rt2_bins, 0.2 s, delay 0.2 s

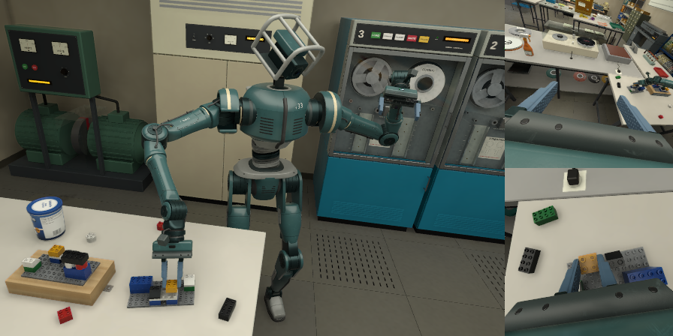R 596 -428 76, 53 -5 -85, -8 -100 1, 30. L 330 356 513, 80 -42 -43, -45 -89 3, 110. Base. Camera 1333 -388 818, -87 20 -44, 19 98 7

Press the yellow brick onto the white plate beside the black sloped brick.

0 128 128 128 128 128 128 255 128 128 128 128 128 128 0 128 128 128
